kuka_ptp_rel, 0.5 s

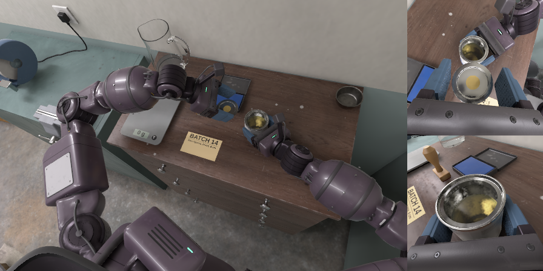R joints 89 75 -58 125 -147 19 52, 695 -70 985, 54 80 -25, 82 -57 -2, 71. L joints 113 66 -55 113 -79 55 -1, 675 10 1107, 19 -74 -64, -97 -25 -1, 69. Torso joints 99. Camera 334 -170 1713, 34 31 -89, 36 -92 -18

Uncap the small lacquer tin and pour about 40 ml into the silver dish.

R: GRIP(61.2)
L: PTP_REL {A1 -0.32, A2 0.60, A3 0.32, A4 0.29, A5 0.44, A6 0.06, A7 -0.41}
L: GRIP(58.7)
